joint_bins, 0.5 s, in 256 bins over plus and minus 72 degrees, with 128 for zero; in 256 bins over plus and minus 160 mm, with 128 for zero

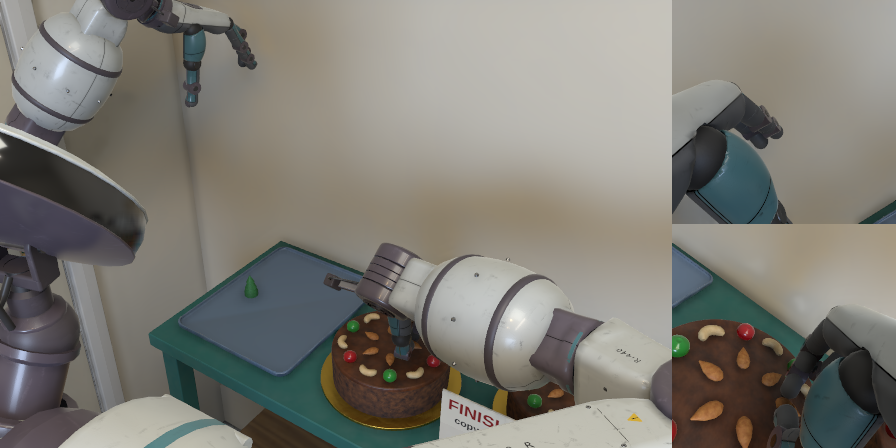R joints 127 49 -105 124 49 -71 83, 692 -117 942, 5 0 -100, 100 4 5, 1, tips 24 42 133, 27 72 136, 9 55 82. L joints 103 47 -27 101 56 -98 22, 789 344 1288, 22 -1 -98, -97 12 -22, 119, tips 22 14 152, 30 -130 154, 6 -130 154. Torso joints 405. Camera -131 -520 1726, 71 48 -52, 55 -84 -2

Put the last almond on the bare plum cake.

126 127 128 128 125 125 134 0 128 128 128 127 129 129 128 128 130 128 128 128 128 128 128 128 255 128 128 128 128 128 128 128 128 128 129
